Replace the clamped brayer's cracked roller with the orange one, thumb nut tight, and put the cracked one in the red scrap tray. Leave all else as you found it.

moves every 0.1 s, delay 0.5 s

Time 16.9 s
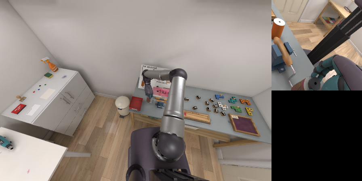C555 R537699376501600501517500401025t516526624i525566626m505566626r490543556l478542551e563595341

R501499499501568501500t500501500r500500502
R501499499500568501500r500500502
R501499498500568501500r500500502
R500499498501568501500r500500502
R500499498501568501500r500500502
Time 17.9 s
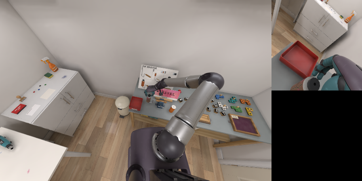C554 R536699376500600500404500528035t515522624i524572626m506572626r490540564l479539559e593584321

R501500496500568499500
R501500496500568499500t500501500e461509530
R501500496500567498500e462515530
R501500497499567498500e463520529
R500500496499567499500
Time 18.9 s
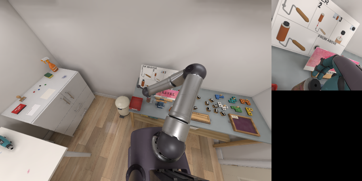C554 R537699377499600501569500573035t515522624i524572626m506572626r490540566l479539559e575579331

R499499498499568500500e501533507
R500500498499567500500
R501500498499567501500
R501500498500567501500
R501499499500567501500
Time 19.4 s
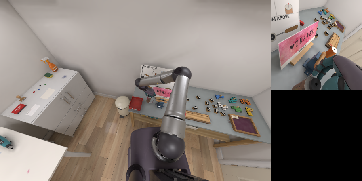C555 R537699376500600501598500480034t515522624i524572626m506572626r490540566l479539559e566590339

R501499499500567501500
R501500499500567501500
R501499499500567501500
R501500499500567501500
R501499499500567501500e553502464
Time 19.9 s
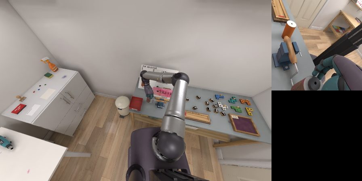C555 R537699375501600501533501406034t515522624i524572626m506572626r490540566l479539559e569603340

R501500499501567501500e557506456
R500499499501567501500e554504453
R499499499501567501500
R499498499501568501500
R499499498501568501500
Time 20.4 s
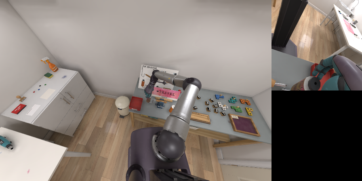C555 R537699376501600500437501422034t515522624i524572626m506572626r490540566l479539559e585606332

R499499497502567500500
R498500497502565500500
R499499497502559500500
R501497499502549500500
R503496500503532500500
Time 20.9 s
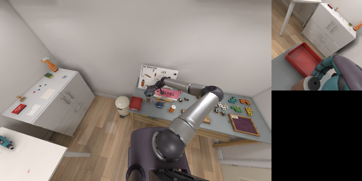C554 R536699376501600499401501513034t515522624i524572626m506572626r490540566l479539559e605604315

hold
hold
hold
hold
Rt500505500i500494500m500494500
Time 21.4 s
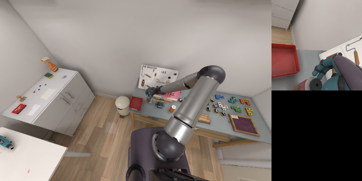C554 R536700376499600499447501585034t515522624i524572626m506572626r490540566l479539559e587573321

hold
Rt500505500i500494500m500494500
Rt500502499i500499499m500499499
Rt501507498i499497499m500497498r500500499l500501499
Rt501514496i499495498m500495497r500500497l500500497
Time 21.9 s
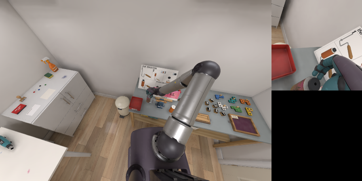C554 R537699376500600501454499589034t515522624i524572626m506571626r490540566l479539559e579569323

R500499499500499500500t502517496i499493498m500493497l501500497
R500499499500492500500r500500497l501500497
R499499499500483500500t501516496i499493498m500493498r500500497l501501497
R499500499499472500500t500513497i499494499
R499500499499462500500t500510498i499495499m500495499r500500497l500500498
R500499499500451500500t501512497r500500497l500500498
R501499500501444500500t502515496i500495499m500495498l500500498
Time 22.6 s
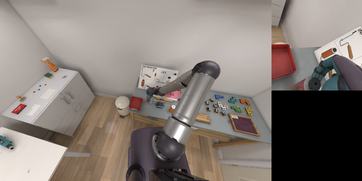C554 R537699376500600501454499589023t515527624i523565625m506565625r490540564l479539557e579569323

R502499500501439500500t503518495m500494498r500501498l500501498e526581493
R501499500500436501500t502517495i500494498
R499499499499434501500t500516496r500501499l500501499
R499499499499434501500i498492498r499501499l500501499
R499499498499434500500
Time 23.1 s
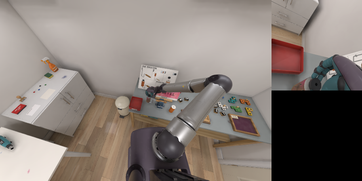C554 R536699376501600500415501553023t514526624i523564625m506565625r490540559l479540553e606595311

R499499498499434500500
R498499499499433499500t499514496i499491497m500492497r500501499
R498499499499433499500
R498499499499434499500
R499499499499434499500
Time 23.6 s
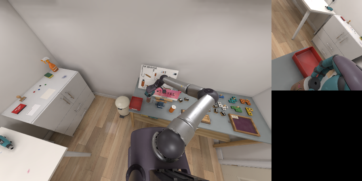C554 R537699376501600501405501470023t516528624i524565625m506565625r490541557l479541551e603612318

R499499499499434499500
R499499499500433499500
R499499499500433499500
R499498499500434499500
R499499499500434499500
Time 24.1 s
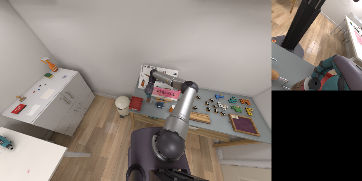C555 R537699376500600501473501404023t515527624i524565625m506565625r490542556l478541551e584614334

R499499499500434499500e498476498
R500499499500434499500
R500499499500434499500
R500499498500434499500
R500498498500434499500e517472485
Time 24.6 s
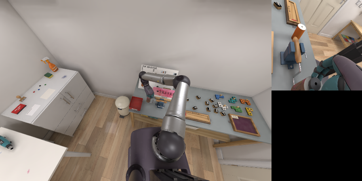C555 R537699376499600501566501425023t515527624i524565625m506565625r490542556l478541551e572606339

R500498498500435499500t502516495i499493498r500501500
R500498499500435500500
R500498499500435500500e531475473
R500498499500434500500
R500499499500434500500
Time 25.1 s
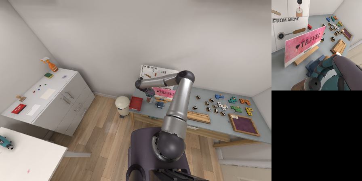C554 R537699376500600500599500516023t514527624i524564625m506565625r490542556l478541551e573595337

R500498499500435500500e529482469
R500498499500435501500
R500498499500435501500
R501498499500434501500
R500498499500434501500
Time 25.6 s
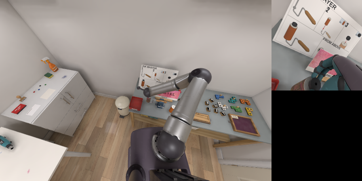C554 R537699376501600500541500591023t515527624i524564625m506565625r490543556l478541551e584583327

R500498500500435501500
R500498500500435501500m499494498
R500499500499435500500e488521521
R500498500499435500500
R500498500499435500500
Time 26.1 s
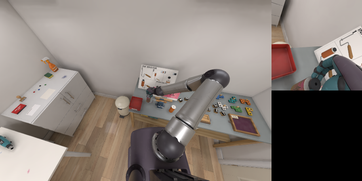C554 R536699376501600500446500584023t515527624i524564625m506565625r490543556l478541551e592576318

R499498500499435500500
R499498500499435500500
R499498500499435499500
R499498500499435499500
R499498500499435499500
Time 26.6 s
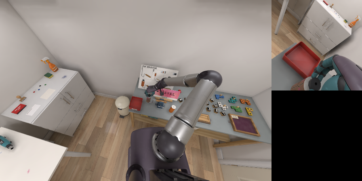C555 R536699375501600501400501500023t515527624i524564625m506565625r490543556l478541551e589583323

R498499500499435499500
R499498499500436499500
R499498499500443500500
R499498499500454500500e483499505
R499499499500471499500t500516496e496504502
